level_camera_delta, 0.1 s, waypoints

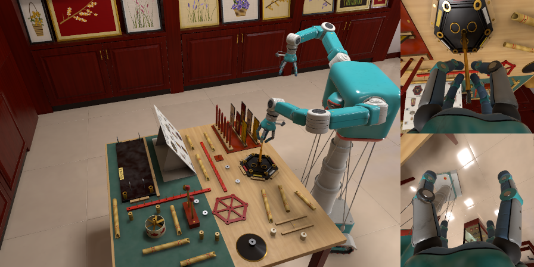R 585 832 1830, 0 100 0, 86 0 51, 126, tips 0 -73 123, 72 0 123, 0 72 123, -72 0 123. L 331 977 1259, -23 96 -13, 84 14 -52, 23, tips 0 18 122, 17 0 122, 0 -18 123, -17 0 123. Base. Camera 1178, -1 59 80, 100 2 0

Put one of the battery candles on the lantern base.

R500500499499501500500r500500500 L501512500496481523503t500501501i503500500m500498500r498500500 B499500500
